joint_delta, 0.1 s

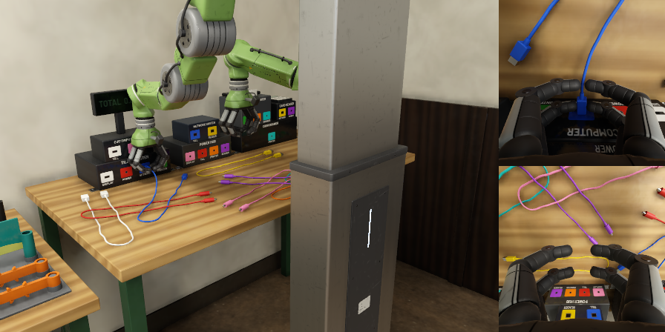R joints -18 -32 57 81 50 -134 -22, 381 -100 142, 0 0 -100, 0 100 0, 23, tips 18 -20 131, 18 20 130, -18 20 130, -18 -20 130. L joints -7 20 15 50 31 -101 -52, 561 137 33, 1 0 -100, 0 100 0, 4, tips 18 11 129, 18 -9 128, -18 -14 130, -18 14 130. Torso joints 839. Base. Camera -659 762 477, 72 -62 -31, -66 -75 -2

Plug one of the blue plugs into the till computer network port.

R500499500501500500500501t500500500i500501500m500501500r500501500 L500504499497501499499496t500501499i500509497m500514495r500485495 B500500500
